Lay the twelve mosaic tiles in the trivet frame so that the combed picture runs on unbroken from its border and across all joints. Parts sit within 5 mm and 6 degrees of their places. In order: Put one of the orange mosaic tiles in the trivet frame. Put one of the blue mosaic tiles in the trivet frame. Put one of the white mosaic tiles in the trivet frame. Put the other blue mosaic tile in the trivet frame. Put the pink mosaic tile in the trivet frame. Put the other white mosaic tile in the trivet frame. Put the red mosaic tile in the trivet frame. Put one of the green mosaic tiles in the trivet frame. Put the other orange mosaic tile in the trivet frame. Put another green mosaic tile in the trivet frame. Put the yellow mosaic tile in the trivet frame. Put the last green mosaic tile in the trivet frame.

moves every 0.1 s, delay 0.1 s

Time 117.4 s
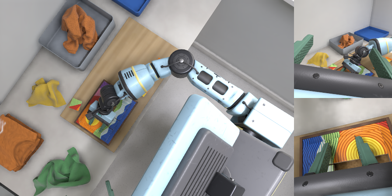C586 R441738230458566438417500556049e535692295 L458650194471508595593525526110e475685075

hold
R500500500500500500511
hold
hold
hold
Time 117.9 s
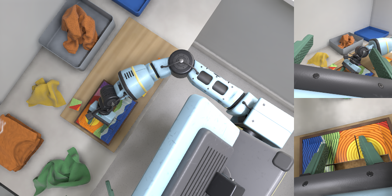C586 R441738230458566438417500556060e535692295 L458650194471508595593525526110e475685075

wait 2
R500493500500501500500
R501486501500502500500
R505482504500504500500
R511483508500506500500
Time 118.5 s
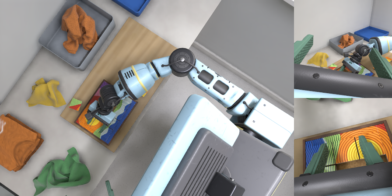C586 R441734231456566439418500558060e535690296 L458650194471508595593525526110e475685075

R519480515501508500500e518470522
R527479522501508499500
R534477527500508499500
R539478529500508499500
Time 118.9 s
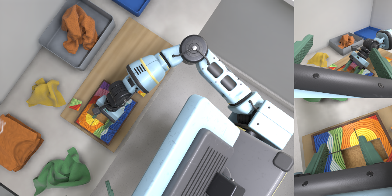C586 R451726238450567445426500567060e543679305 L458650194471507595593525526110e475685075

R541477531500508499500
R540479531500508499500e546473524
R540480531501508499500
R540480530501508499500
